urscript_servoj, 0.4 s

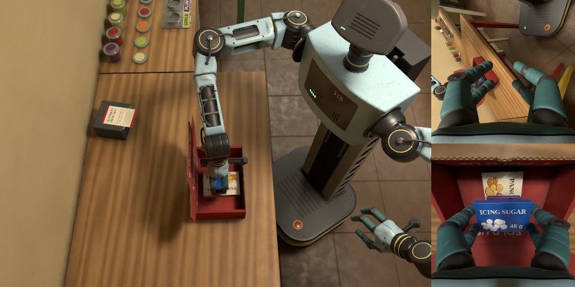R joints 96 21 -108 91 96 -74 9, 471 -48 949, 0 0 -100, 51 86 0, 84, tips 18 -50 132, 19 50 132, -19 51 132, -19 -50 132. L joints 57 131 -74 130 147 -75 -105, 229 333 1061, 0 -71 -70, 1 70 -71, 32, tips 18 24 131, 19 -24 131, -19 -24 131, -19 25 131. Torso joints 740. Base. Camera 728 404 2184, -23 -40 -89, -85 53 -3
servoj([1.6797, 0.3734, -1.8802, 1.5933, 1.6679, -1.2989, 0.1539]) # right
rq_move(62) # right
set_thumb([0.018, -0.050, 0.132]) # right
set_index([0.019, 0.050, 0.132]) # right
set_middle([-0.019, 0.051, 0.132]) # right
set_ring([-0.019, -0.050, 0.132]) # right
servoj([0.9988, 2.2834, -1.2973, 2.2689, 2.5702, -1.3133, -1.8391]) # left
rq_move(181) # left
set_thumb([0.018, 0.024, 0.131]) # left
set_index([0.019, -0.024, 0.131]) # left
set_middle([-0.019, -0.024, 0.131]) # left
set_ring([-0.019, 0.025, 0.131]) # left
set_torso([0.740])
set_base([0.000, 0.000, 0.0000])

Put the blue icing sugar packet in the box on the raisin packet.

servoj([1.6269, 0.3518, -1.9263, 1.5630, 1.6257, -1.2323, 0.1557]) # right
rq_move(97) # right
set_thumb([0.018, -0.044, 0.132]) # right
set_index([0.019, 0.040, 0.133]) # right
set_middle([-0.019, 0.039, 0.133]) # right
set_ring([-0.019, -0.038, 0.132]) # right
servoj([0.9994, 2.2844, -1.2967, 2.2689, 2.5711, -1.3147, -1.8391]) # left
set_ring([-0.019, 0.024, 0.131]) # left
